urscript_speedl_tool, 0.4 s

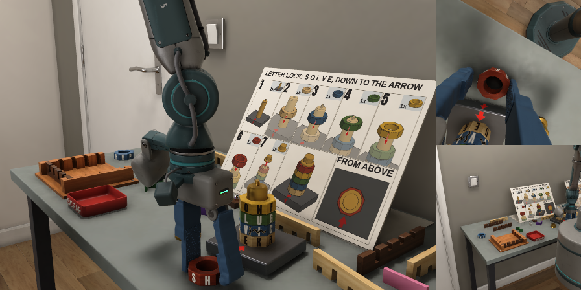R -36 327 607, 0 100 0, -74 0 68, 64. Base. Camera 340, 0 24 97, 100 0 0

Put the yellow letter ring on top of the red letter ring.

speedl(in_tool([-0.001, 0.009, -0.034, 0.00, 0.00, 0.00]), a=5)
rq_move(73)
set_base([0.000, 0.000, 0.000])
